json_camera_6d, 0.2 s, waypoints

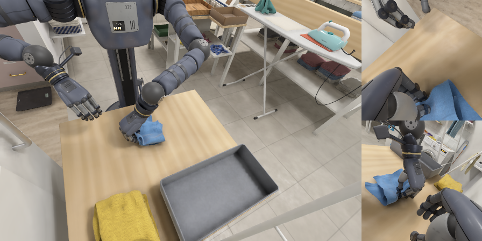R -318 -37 610, 16 62 77, 75 43 -50, 31, tips 15 24 124, 21 69 125, 4 70 125, -13 70 122, -28 72 109. L -187 53 669, 1 58 82, 90 -37 25, 0, tips 15 -36 125, 21 -50 126, 2 -50 126, -13 -48 122, -28 -49 109. Base. Camera 1389, 12 -62 -77
{"right": {"position": [-0.318, -0.037, 0.610], "rotation": [0.641, -0.656, 0.399, 0.751, 0.430, -0.500], "gripper": 0.031, "thumb": [0.015, 0.024, 0.124], "index": [0.021, 0.069, 0.125], "middle": [0.004, 0.070, 0.125], "ring": [-0.013, 0.070, 0.122], "little": [-0.028, 0.072, 0.109]}, "left": {"position": [-0.187, 0.053, 0.669], "rotation": [-0.442, -0.730, 0.522, 0.897, -0.367, 0.247], "gripper": 0.000, "thumb": [0.015, -0.036, 0.125], "index": [0.021, -0.050, 0.126], "middle": [0.002, -0.050, 0.126], "ring": [-0.013, -0.048, 0.122], "little": [-0.028, -0.049, 0.109]}, "base": [0.000, 0.000, 0.000]}

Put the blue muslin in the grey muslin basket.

{"right": {"position": [-0.318, -0.037, 0.611], "rotation": [0.642, -0.655, 0.398, 0.750, 0.430, -0.502], "gripper": 0.031, "thumb": [0.015, 0.024, 0.124], "index": [0.021, 0.069, 0.125], "middle": [0.004, 0.070, 0.125], "ring": [-0.013, 0.069, 0.122], "little": [-0.027, 0.071, 0.109]}, "left": {"position": [-0.185, 0.048, 0.663], "rotation": [-0.442, -0.731, 0.520, 0.897, -0.374, 0.237], "gripper": 0.000, "thumb": [0.021, -0.079, 0.101], "index": [0.018, -0.025, 0.113], "middle": [0.005, -0.037, 0.119], "ring": [-0.013, -0.047, 0.121], "little": [-0.027, -0.049, 0.109]}, "base": [0.000, 0.000, 0.000]}
